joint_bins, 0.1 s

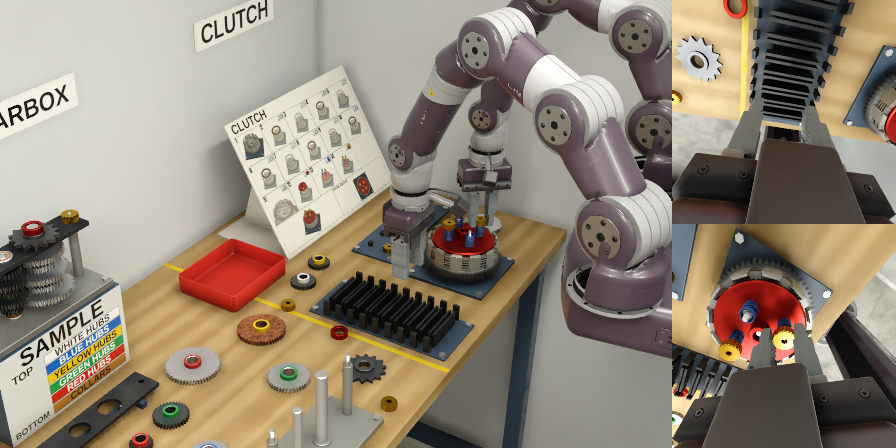R joints 8 21 39 106 1 14 48, 368 -233 115, 0 0 -100, -84 -54 0, 24. L joints -25 38 18 96 0 28 17, 427 14 135, -1 0 -100, -14 -99 0, 45. Torso joints 852. Base. Camera -35 1343 1019, 36 -79 -50, -91 -41 0

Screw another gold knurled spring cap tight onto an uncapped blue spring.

127 127 128 129 124 127 174 0 128 128 128 128 128 128 128 122 128 128 128 128
